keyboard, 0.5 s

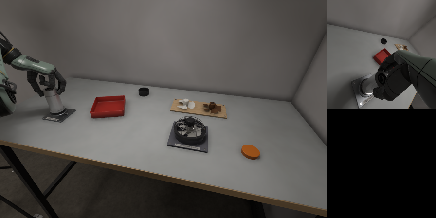R -484 326 642, 0 100 0, 92 0 40, 47, tips 19 19 149, 31 85 150, 8 85 150, -13 52 67. Base. Camera 1312, 1 54 84, 100 -1 0

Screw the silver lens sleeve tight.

> q8 z17 thumb 1 -10 0 index 0 11 0 middle 0 11 0 ring 0 -2 6
